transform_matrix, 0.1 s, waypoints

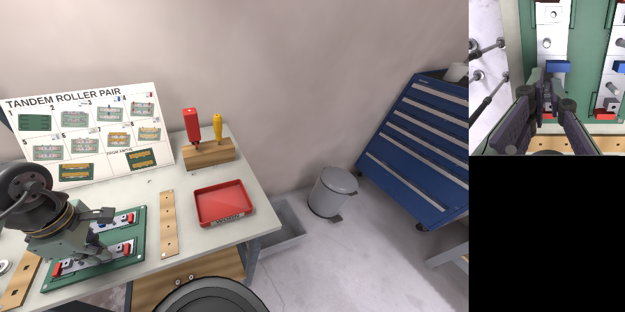R 472 225 50, 0 0 -100, 100 1 0, 7. Base. Head -18 43. Camera 235 -26 486, 70 -23 -68, -31 -95 0
matrix: -0.005 1.000 -0.001 0.472 1.000 0.005 0.001 0.225 0.001 -0.001 -1.000 0.050; gripper: 0.007
base: 0.000 0.000 0.000
head: -0.313 0.742

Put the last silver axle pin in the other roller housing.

matrix: -0.005 1.000 -0.001 0.472 1.000 0.005 0.002 0.225 0.002 -0.001 -1.000 0.049; gripper: 0.018
head: -0.310 0.743
